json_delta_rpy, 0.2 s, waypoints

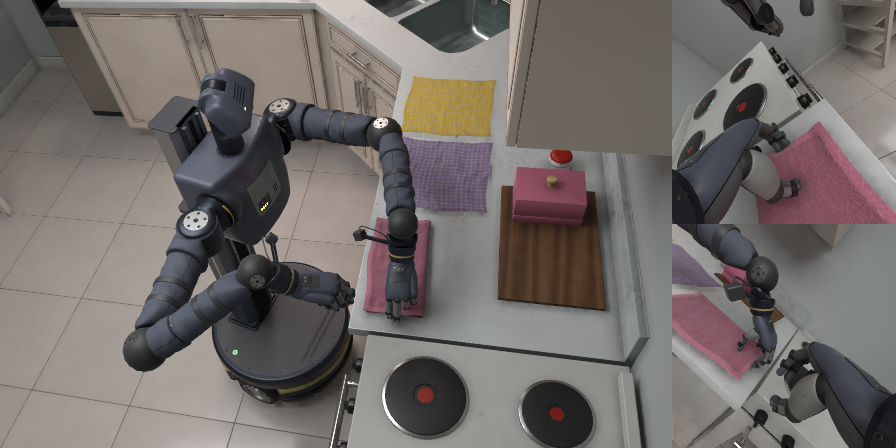R 469 -269 1052, 23 11 -97, 86 43 26, 29, tips 15 24 124, 24 69 125, 6 69 125, -10 40 66, -21 39 59. L 564 -156 926, -1 5 -100, -29 95 5, 50, tips 15 -14 124, 24 -80 125, 6 -79 125, -10 -41 66, -22 -39 60. Base. Camera 892 -865 2196, -35 54 -77, 90 42 -11

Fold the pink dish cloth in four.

{"right": {"position": {"x": 0.9, "y": -0.2, "z": -0.4}, "grip": 0.31, "thumb": {"thumb_x": -0.1, "thumb_y": -0.1, "thumb_z": 0.0}, "index": {"index_x": 0.0, "index_y": -0.1, "index_z": 0.0}, "middle": {"middle_x": 0.1, "middle_y": 0.6, "middle_z": -0.5}, "ring": {"ring_x": -0.1, "ring_y": -0.1, "ring_z": -0.8}, "little": {"little_x": 0.5, "little_y": 0.6, "little_z": -0.1}}, "left": {"position": {"x": -1.1, "y": 3.4, "z": -5.7}, "rotation": {"roll": 0.5, "pitch": 0.5, "yaw": 0.0}, "grip": 0.32, "thumb": {"thumb_x": 0.1, "thumb_y": -4.2, "thumb_z": 0.0}, "index": {"index_x": 0.0, "index_y": 4.6, "index_z": 0.0}, "middle": {"middle_x": 0.0, "middle_y": 5.0, "middle_z": 0.0}, "ring": {"ring_x": 0.0, "ring_y": -0.1, "ring_z": 0.0}, "little": {"little_x": 0.2, "little_y": 0.0, "little_z": 0.0}}, "base": {"forward": 0.1, "left": 0.0, "turn_left": 0.0}}
